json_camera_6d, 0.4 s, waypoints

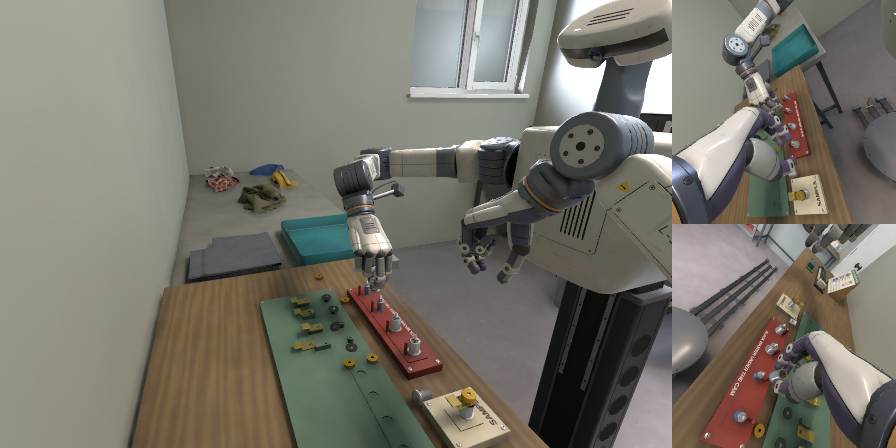R 82 119 725, -2 94 35, 32 33 -89, 12, tips 15 30 124, 24 57 126, 6 58 126, -10 41 61, -22 40 55. L 234 68 522, -1 94 34, 54 29 -79, 25, tips 15 -27 124, 24 -67 125, 6 -67 125, -10 -40 66, -21 -39 59. Base. Camera 457, 0 -94 -35
{"right": {"position": [0.082, 0.119, 0.725], "rotation": [0.947, -0.095, 0.306, 0.320, 0.333, -0.887], "gripper": 0.012, "thumb": [0.015, 0.030, 0.124], "index": [0.024, 0.057, 0.126], "middle": [0.006, 0.058, 0.126], "ring": [-0.010, 0.041, 0.061], "little": [-0.022, 0.040, 0.055]}, "left": {"position": [0.234, 0.068, 0.522], "rotation": [0.839, -0.182, 0.513, 0.545, 0.292, -0.786], "gripper": 0.025, "thumb": [0.015, -0.027, 0.124], "index": [0.024, -0.067, 0.125], "middle": [0.006, -0.067, 0.125], "ring": [-0.010, -0.040, 0.066], "little": [-0.021, -0.039, 0.059]}, "base": [0.000, 0.000, 0.000]}

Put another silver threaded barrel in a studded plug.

{"right": {"position": [0.096, 0.127, 0.734], "rotation": [0.945, -0.104, 0.309, 0.326, 0.329, -0.886], "gripper": 0.000, "thumb": [0.015, 0.036, 0.123], "index": [0.023, 0.055, 0.125], "middle": [0.006, 0.054, 0.125], "ring": [-0.010, 0.041, 0.061], "little": [-0.021, 0.040, 0.055]}, "left": {"position": [0.234, 0.069, 0.522], "rotation": [0.839, -0.182, 0.513, 0.545, 0.291, -0.786], "gripper": 0.026, "thumb": [0.015, -0.027, 0.124], "index": [0.024, -0.067, 0.125], "middle": [0.006, -0.067, 0.125], "ring": [-0.010, -0.041, 0.065], "little": [-0.021, -0.039, 0.059]}, "base": [0.000, 0.001, 0.000]}
